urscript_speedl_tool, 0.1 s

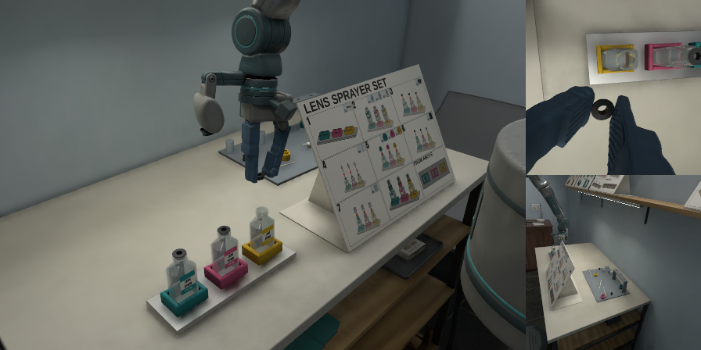R -17 379 700, -6 98 -18, -90 -13 -41, 20. Base. Camera 532, 0 48 88, 100 1 0

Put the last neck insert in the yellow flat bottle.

speedl(in_tool([0.101, 0.057, 0.001, -0.18, -0.26, -0.68]), a=5)
rq_move(201)
set_base([0.000, 0.000, 0.00])
